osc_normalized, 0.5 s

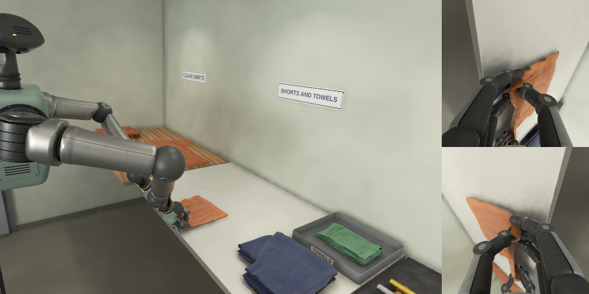R 600 -59 29, 61 22 -76, -78 -2 -63, 0, tips 0 -5 144, 23 0 144, 0 12 148, -23 2 145. L 602 128 30, 64 -4 -77, 77 0 64, 0, tips 0 7 146, 23 5 144, 0 -11 149, -23 4 145. Base. Camera 98 -1042 722, 54 79 -30, 83 -55 5

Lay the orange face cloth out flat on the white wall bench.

[-0.045, 0.113, -0.007, 0.000, 0.000, 0.000, 1.00, 0.000, 0.000, 0.000, 0.000, 0.000, 0.000, 0.000, 0.000, 0.000, 0.000, 0.000, 0.000, -0.096, 0.111, -0.008, 0.003, 0.015, -0.013, 1.00, 0.000, 0.000, 0.000, 0.000, 0.000, 0.000, 0.000, 0.000, 0.000, 0.000, 0.000, 0.000, 0.000, 0.000, 0.000]
